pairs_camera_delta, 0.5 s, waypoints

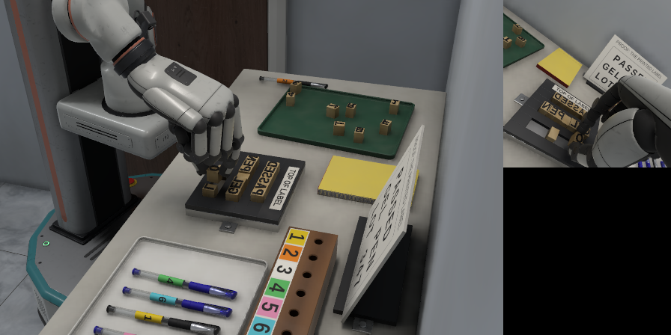R -61 0 965, 11 84 52, 93 9 -34, 3, tips 30 47 177, 30 84 179, 7 57 90, -14 54 83, -30 54 78. Camera 598, -2 -83 -55

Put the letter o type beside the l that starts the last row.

position x=+0 y=+6 z=+4 rotation rx=-0.4 ry=-0.1 rz=+0.3 grip=-3 thumb thumb_x=+1 thumb_y=+5 thumb_z=-1 index index_x=+0 index_y=-5 index_z=-1 middle middle_x=+0 middle_y=+0 middle_z=+0 ring ring_x=+0 ring_y=+0 ring_z=+0 little little_x=+1 little_y=+0 little_z=+0
